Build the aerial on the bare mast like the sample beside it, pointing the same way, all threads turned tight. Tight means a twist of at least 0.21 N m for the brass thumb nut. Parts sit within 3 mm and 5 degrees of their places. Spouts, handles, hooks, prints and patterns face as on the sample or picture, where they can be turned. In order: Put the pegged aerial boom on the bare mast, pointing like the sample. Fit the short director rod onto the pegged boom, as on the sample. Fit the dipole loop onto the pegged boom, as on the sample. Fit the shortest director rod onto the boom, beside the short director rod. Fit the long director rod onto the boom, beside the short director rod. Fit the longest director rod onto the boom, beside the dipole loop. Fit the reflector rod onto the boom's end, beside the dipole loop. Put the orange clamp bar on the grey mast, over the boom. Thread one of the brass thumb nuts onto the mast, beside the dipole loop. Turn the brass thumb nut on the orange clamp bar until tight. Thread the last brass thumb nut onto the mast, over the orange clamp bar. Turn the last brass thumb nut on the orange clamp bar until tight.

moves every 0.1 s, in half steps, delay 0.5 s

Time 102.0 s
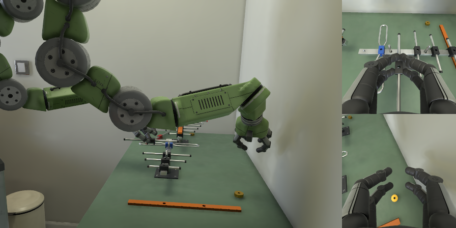C512 R569567465528571565592500461026t518479647i518521647m482521646r482479647e477530408 L484575507575566495493501400000t518508646i518495646m482485646r482516646e372534469

L511516498
L500518500
L498514502
L498514500
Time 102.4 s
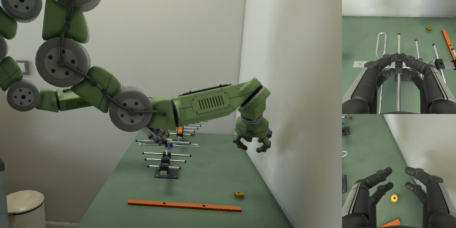C512 R569567465528571565592500461026t518479647i518521647m482521646r482479647e477530408 L496577506575566495493500400000t518508646i518495646m482485646r482516646e381535474

L498514500
L498514500
L498510500
hold
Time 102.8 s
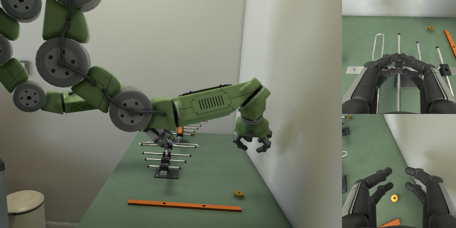C512 R569567465528570565592500461026t518479647i518521647m482521646r482479647e477530408 L500580506575566495493501400000t518508646i518495646m482485646r482516646e384536476

L496506499500502500500
hold
hold
hold
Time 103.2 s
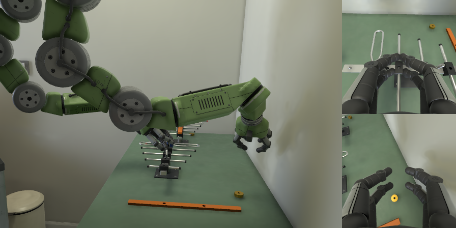C512 R569567465528571565592500461026t518479647i518521647m482521646r482479647e477530408 L500583506575566495493500400000t518508646i518495646m482485646r482516646e384537476

hold
hold
hold
L498500500500500500500
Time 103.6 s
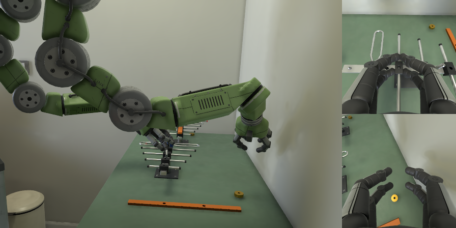C512 R569567465528570565592500461026t518479647i518521647m482521646r482479647e477530408 L500583506575566495492500400000t518508646i518495646m482485646r482516646e384537476

hold
hold
L498500500
hold
L498498500
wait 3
Lt500499500i500503499m500503499r500497499
Lt500504500i500497500m500500499r500499499
Lt500510500i500488500m500496500r500503500
Lt500512500i500484500m500495500r500505500
Li500488501m500495501
hold
L496496499m500499500
L494490499i500499500m500499500
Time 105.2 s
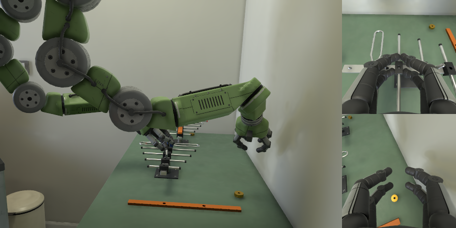C512 R569567465528571565592500461026t518479647i518521647m482521646r482479647e477530408 L500583506575566494492500400001t518510646i518493646m482484646r482516646e384537476

L491480503
L486464512500498500500
L479460527500494500500t500497500i500503500m500503500r500497500
L470476556500484500500t500497499i500507498m500506498r500494498
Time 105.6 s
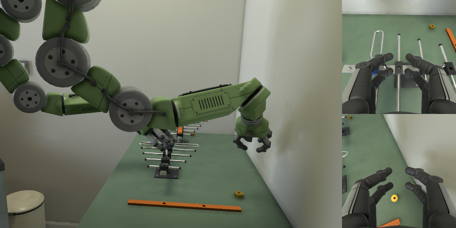C512 R569567465528571565592500461026t518479647i518521647m482521646r482479647e477530408 L500583506575566494492500400025t518521646i518480647m482480647r482521646e384537476

L467496576500474500500t500500501i500501500m500501500r500500501
L469508574500466500500t500498500i500504499m500504499r500497499
L475514565500462500500t500490497i500514495m500514495r500487495
L476516561500460498500t500499500i500498501m500499501r500500501
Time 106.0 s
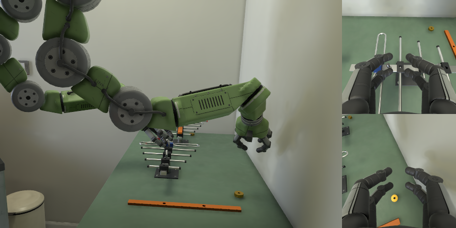C512 R569567465527570565592500461026t518479647i518521647m482521646r482479647e477530408 L498577509575566496494501400024t518520646i518480647m482480647r482520646e382536475

L476518559500460498500i500495502m500495502r500504502
L476520559502462500500
L478518559502462500500
L478520559502460500500
